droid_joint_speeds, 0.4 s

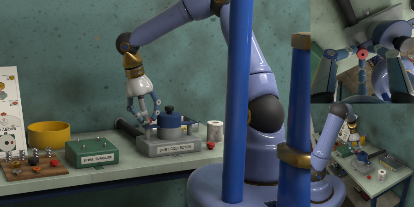R joints -1 27 43 102 -32 72 -164, 433 186 113, 1 -27 -96, -76 -63 16, 27, tips 0 -21 146, 19 11 147, -19 10 146. Torso joints 441. Base. Camera -1069 747 521, 91 -36 -22, -36 -93 1

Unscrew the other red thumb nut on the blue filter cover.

[-0.09, -0.05, -0.11, 0.00, 0.05, -0.01, 0.50, 0.79, 0.000, -0.003, 0.000, 0.003, 0.001, 0.000, 0.000, 0.000, 0.000, 0.000, 0.000, 0.000, 0.000]
